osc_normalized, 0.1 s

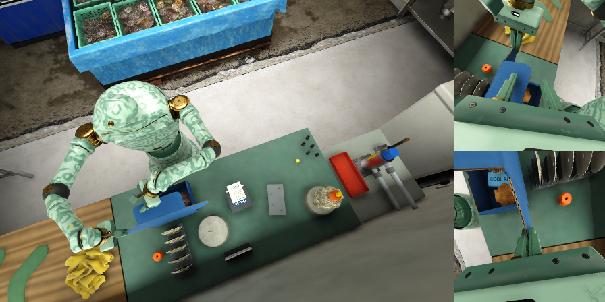R 632 -178 210, -1 26 -97, 100 1 0, 2. L 553 -49 301, 11 -68 -72, -99 -15 -1, 50. Base. Camera 783 290 1225, -33 9 -94, 33 94 -3

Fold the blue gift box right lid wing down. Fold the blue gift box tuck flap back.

[0.000, 0.000, 0.000, 0.000, 0.000, 0.000, 1.00, -0.018, -0.001, -0.078, 0.000, 0.000, 0.000, 0.09, 0.000, 0.000, 0.000]
